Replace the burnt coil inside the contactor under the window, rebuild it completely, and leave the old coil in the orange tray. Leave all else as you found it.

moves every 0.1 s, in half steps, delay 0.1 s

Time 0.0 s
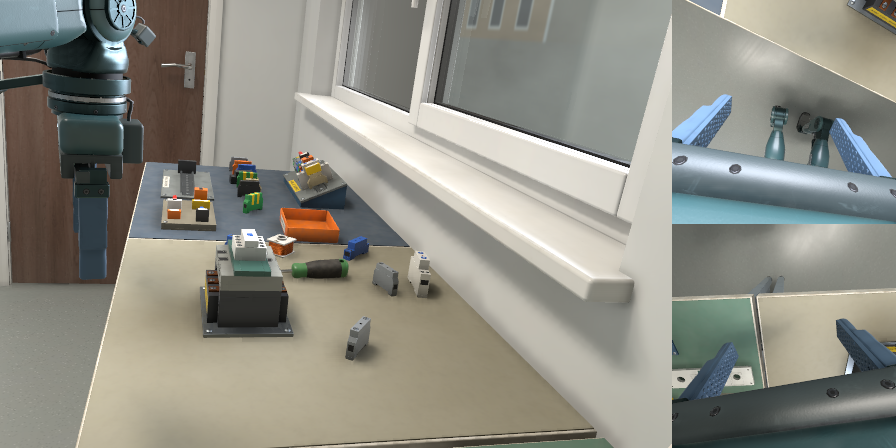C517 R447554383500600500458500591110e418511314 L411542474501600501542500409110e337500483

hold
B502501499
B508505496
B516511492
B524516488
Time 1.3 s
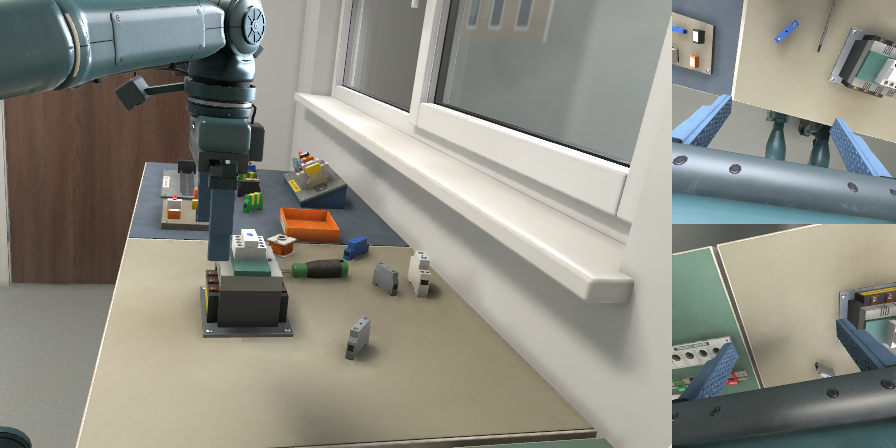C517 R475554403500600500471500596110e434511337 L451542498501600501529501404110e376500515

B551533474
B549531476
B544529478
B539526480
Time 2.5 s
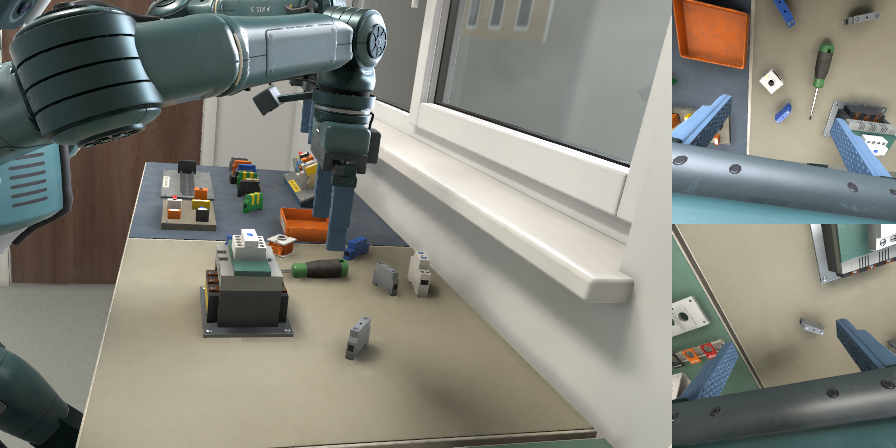C517 R503554419500600500484500599110e456511360 L493541516501600501516501401110e425500545

hold
hold
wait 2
R498500508503502501500
R495502518507504500500
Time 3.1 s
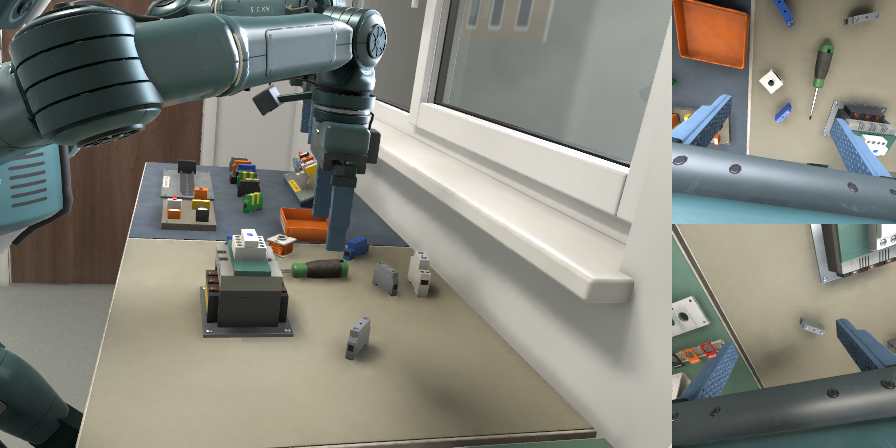C517 R503554419500600500484500599110e456511360 L493542516501600501516500401110e425500545

R490502530513504501500e500498500
R488500541518506503500e498496501
R483498551522510505500e498496501
R478496562527514509500e498498501
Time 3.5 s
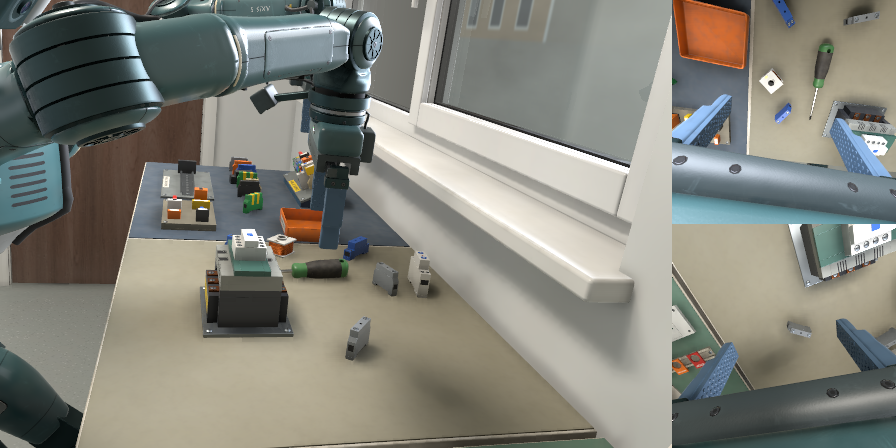C517 R501554425499600509488491599110e456511361 L493541516501600501516500401110e425500545

R472492572531516511500e498498501
R466488581535518514500e500498500
R460480587538522519500e500498500
R456472592542528525500e498496501
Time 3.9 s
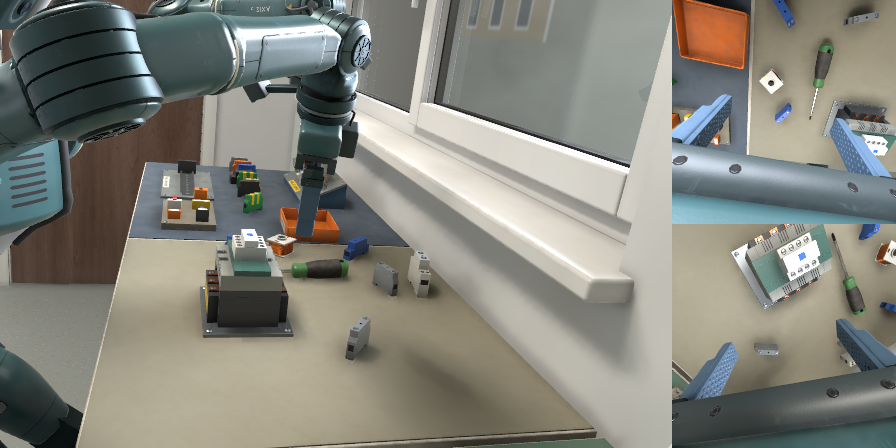C517 R495552440494594532501468595110e456511361 L493541516501600501515500401110e425500545

R454464595544532532500e498498501
R451454595543534539500e498498501
R451444595543538546500e498496501
R455436590543542553500e498496501
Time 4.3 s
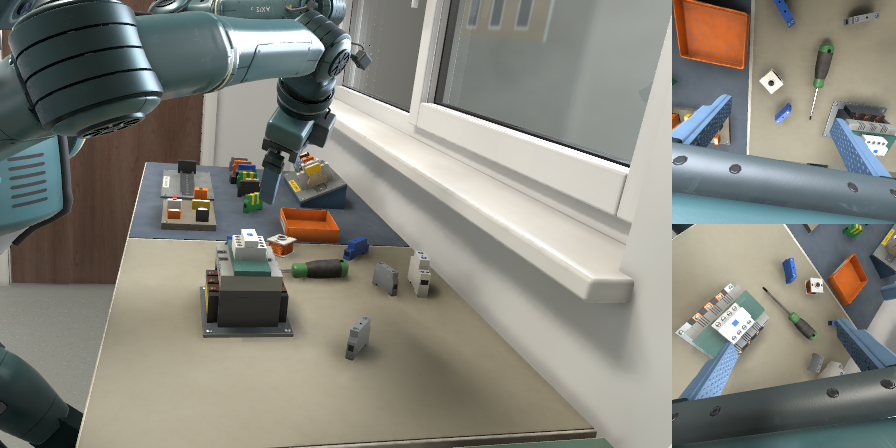C517 R485544461484577562533444576110e456510361 L493542516501600501516501401110e425500545

R463428583544544562500e498496501
R472424575542546570500e499496503
R484426565538548578500e500498500
R498434553535550585500e500498500
